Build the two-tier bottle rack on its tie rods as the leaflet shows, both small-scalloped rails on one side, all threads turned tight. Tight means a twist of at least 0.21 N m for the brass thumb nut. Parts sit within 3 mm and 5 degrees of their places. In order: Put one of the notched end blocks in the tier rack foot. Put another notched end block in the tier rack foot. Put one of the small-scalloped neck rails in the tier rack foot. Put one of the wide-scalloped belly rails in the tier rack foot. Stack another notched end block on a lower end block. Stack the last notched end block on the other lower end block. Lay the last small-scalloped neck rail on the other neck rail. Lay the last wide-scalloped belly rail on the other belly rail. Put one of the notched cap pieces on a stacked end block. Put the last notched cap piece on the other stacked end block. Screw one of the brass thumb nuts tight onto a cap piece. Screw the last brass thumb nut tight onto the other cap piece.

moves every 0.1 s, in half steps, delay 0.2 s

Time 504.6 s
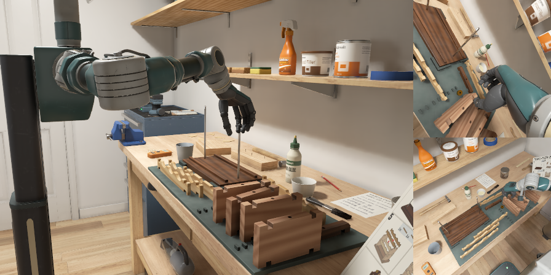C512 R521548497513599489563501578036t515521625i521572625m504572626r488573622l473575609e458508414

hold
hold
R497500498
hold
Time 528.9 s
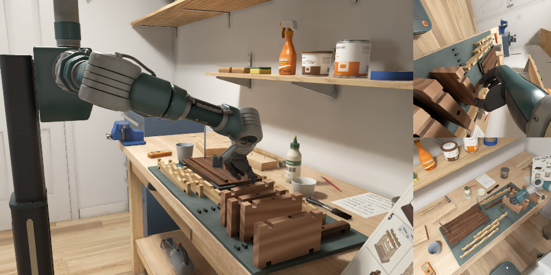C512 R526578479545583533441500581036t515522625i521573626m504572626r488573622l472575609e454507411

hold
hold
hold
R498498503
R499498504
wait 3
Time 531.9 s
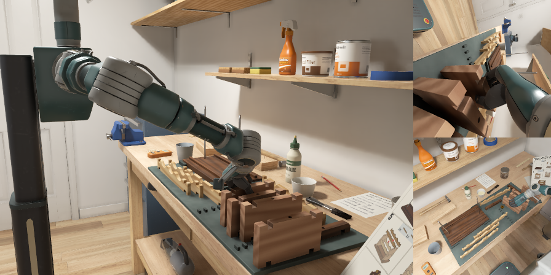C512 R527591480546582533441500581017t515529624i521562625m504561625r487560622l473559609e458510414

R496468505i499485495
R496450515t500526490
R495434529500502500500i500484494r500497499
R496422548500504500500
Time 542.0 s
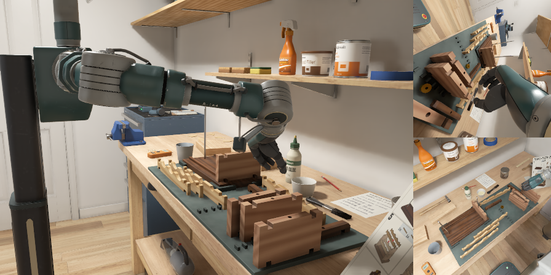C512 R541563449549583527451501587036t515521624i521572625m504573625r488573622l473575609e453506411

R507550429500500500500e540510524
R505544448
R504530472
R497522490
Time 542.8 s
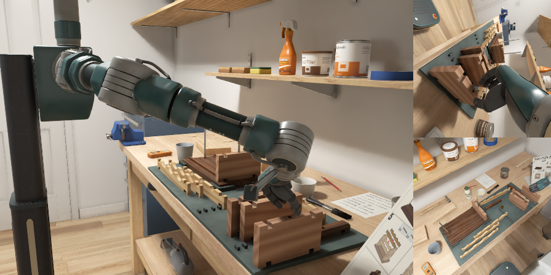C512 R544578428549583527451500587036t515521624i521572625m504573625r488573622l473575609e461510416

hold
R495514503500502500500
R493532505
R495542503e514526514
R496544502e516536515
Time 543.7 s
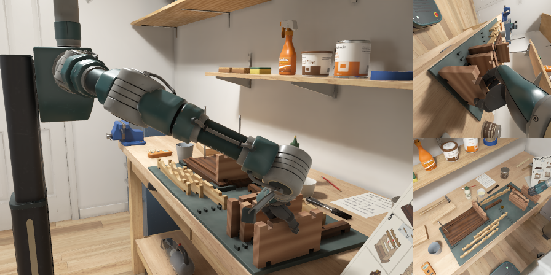C512 R544589429549583527452500588036t515521624i521572625m504573625r488573622l473575609e463515418

hold
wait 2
Rt500503500i500497500m500497500r500497500l500498500
Rt500505500i500495500m500495500r500495500l500496500
Rt500505500i500495500m500495500r500495500l500496500
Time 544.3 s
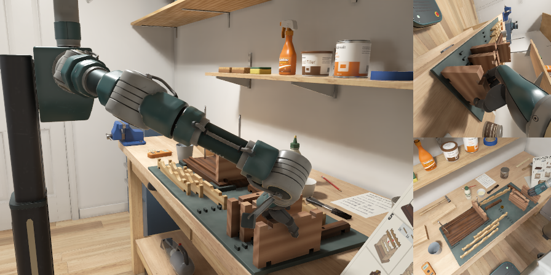C512 R544591428550583527452500588036t515521624i521572625m504573625r488573622l473575609e464516419

Rt500505500i500495500m500495500r500495500l500496500
Rt500504500i500495500m500495500r500495500l500495500
Rt500504500i500495500m500495500r500495500l500495500
Rt500504500i500494500m500495500r500495500l500495500
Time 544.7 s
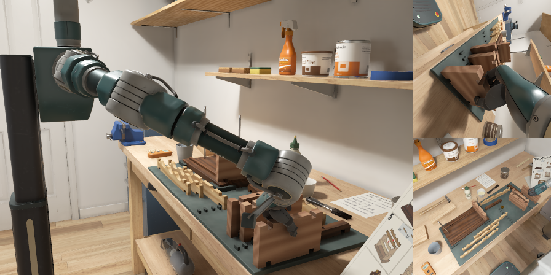C512 R544591428550583527452500588025t515526624i521566626m504567625r488567622l473570609e464516419

Rt500499500i500499500m500495500r500495500l500495500
Rt500506498i500496498m500499499r500494500l500493500
Rt501517495i500492497m500498498r500496500
Rt502527491i500488496m500496498r500497499
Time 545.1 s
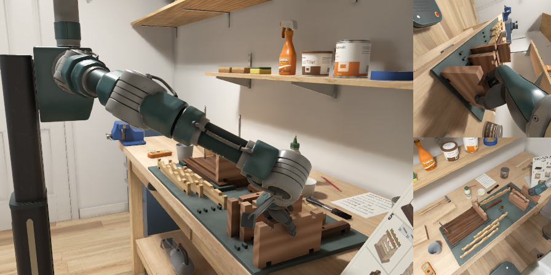C512 R544591429550583527452500588019t515527625i521562626m504561626r488561622l472564609e464516419

Rt502528490i499487496m500495498r500495498
Ri499486495m500494498
R495488503i499485495
R496474505
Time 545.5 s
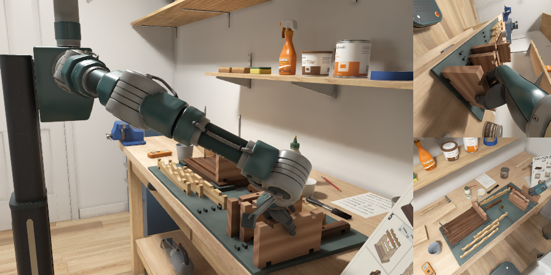C512 R544591429550583527452500588017t515530624i521562625m504562625r487560623l472558609e464516419

R495444506
R491418511
R487400523
R486396537
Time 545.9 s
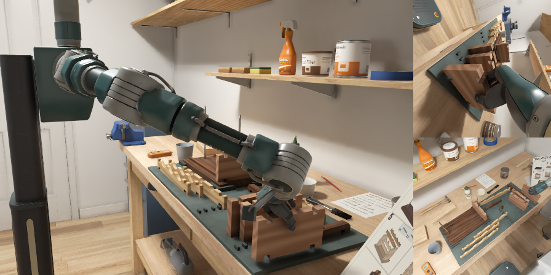C512 R544586429549583527452500588016t517530624i521562626m504561625r487559622l472558609e462514417

R483398550
R482406562
R479414572
R475422580
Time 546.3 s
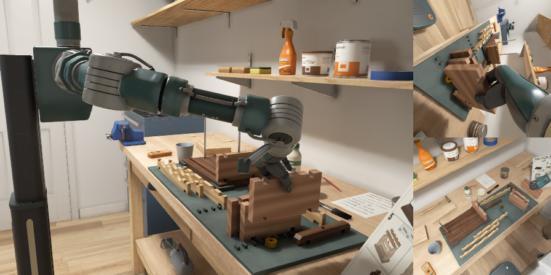C512 R542565436550583526452501588016t517530624i521562626m504561625r487559622l472558609e453507411

R472428585t499525490i499484494r501494498
R472434590
R471440595
R470446596
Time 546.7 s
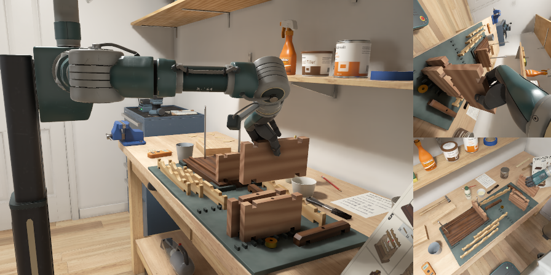C512 R538549452550583526452501588016t517531624i521562626m504561625r487559622l472558609e448504408

R470450599
R469454601502500501500
R469458601
R468460602
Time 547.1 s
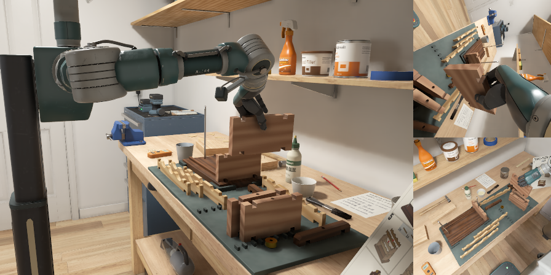C512 R533537472550583526452501588016t517531624i520562626m504561625r487558622l472558609e449504409

R470464603
R468466605t498525491
R468470605
R467472606
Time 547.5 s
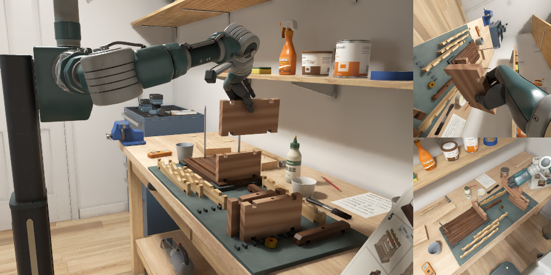C512 R527529494549583526453501588016t517531624i520562626m504561625r487558622l472558609e456505412

R467474606
R467476606e557498547
R467476606501502498500e558492553
R467478606e554492560
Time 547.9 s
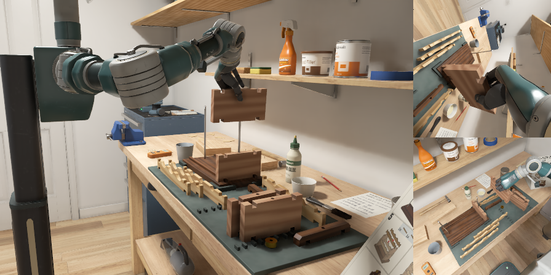C512 R521524516549583526453501588016t516530624i520562626m504561625r487558622l472558609e467506421

R467482606e555494566
R469484608t497525490e555490576
R467484609e551486581
R466486608e545486581
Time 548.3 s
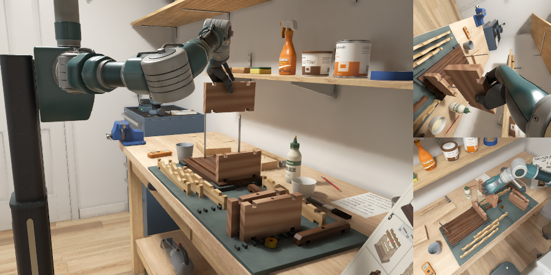C512 R516520538550583525454501589016t516530624i520562626m504561625r487558622l472558609e480504434

R467488606e540484588
R467488606
R467492606
R466494608
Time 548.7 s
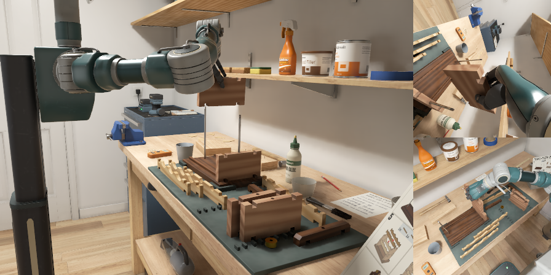C512 R510517561550583525454501589016t516530624i520562626m504561625r487559622l472558609e490501453

R466496608r501493497
R466496608e510484600
R467498606e503482599
R468502605e498490600
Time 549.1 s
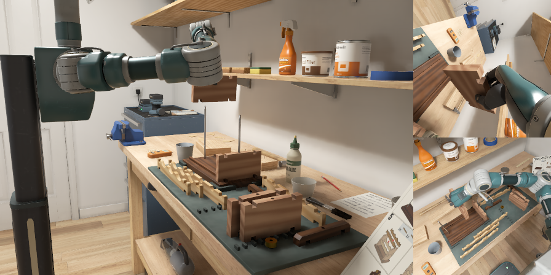C512 R504517584550583525454501589016t515530624i520562626m504561625r487559622l472558609e496498474

R470508603e492494598
R470512599
R476514583
R480518561e488498551
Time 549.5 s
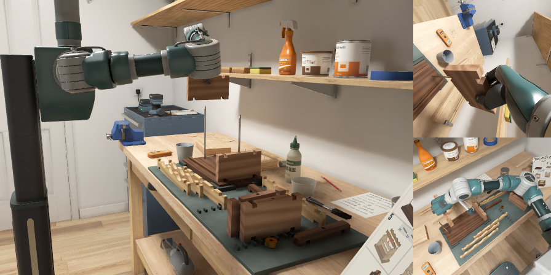C512 R498517607550583525454501589016t516530624i520562626m504561625r487558622l472558609e496494496

R488518534e492496529
R494514513e497500510
R498510503502500501500
hold
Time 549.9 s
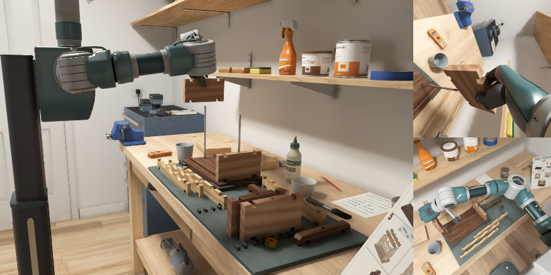C512 R494521621550583525454501589016t516530624i520562626m504561625r487558622l472558609e493494508

Rt496525491
hold
hold
hold
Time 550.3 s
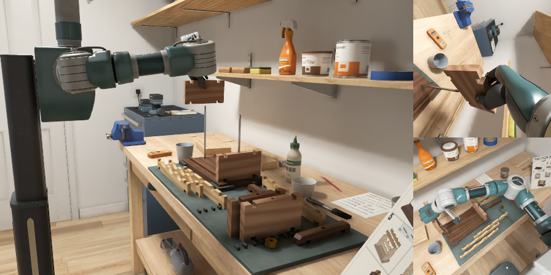C512 R495523621550583526454500589016t515530624i520562626m504561625r487558622l472558609e493494508

hold
R496498499
hold
hold
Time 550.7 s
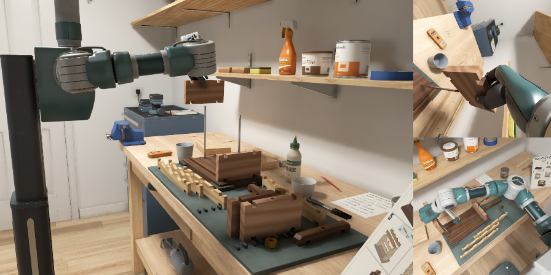C512 R495523621550583526454500589017t515529624i520561625m504561625r487559622l472558609e493494508

hold
R497502500498500499500
R498504499495498496500
R500506500494498495500
R500506500494498495500
R499508502
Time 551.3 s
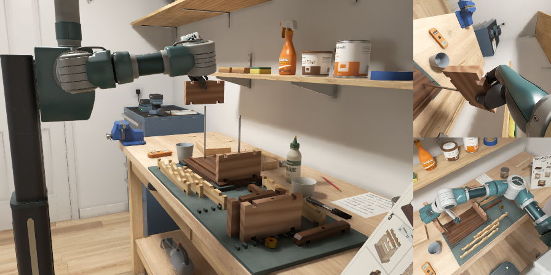C512 R495523620551583524453503588017t515529624i520561625m504561625r487559622l472558609e493494508

R497508500498498499500
R497508500
R497506500
R497506500
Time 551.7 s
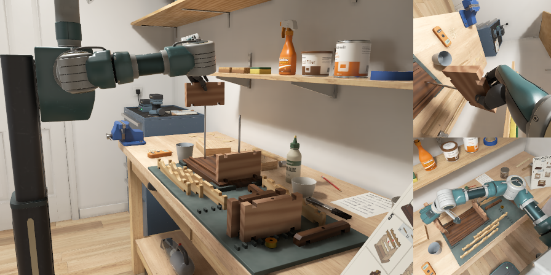C512 R495525620552582523452506587017t515529624i520561625m504561625r487559622l472558609e493494509

R496508499t498526490i500486495m501496498
R496506499
hold
hold
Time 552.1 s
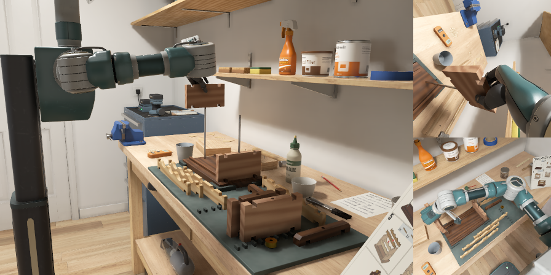C512 R495527620552582523452506587017t515530624i520561625m504561625r487559622l472558609e493495509

R496518502
R496540502
R497564500
R498578499
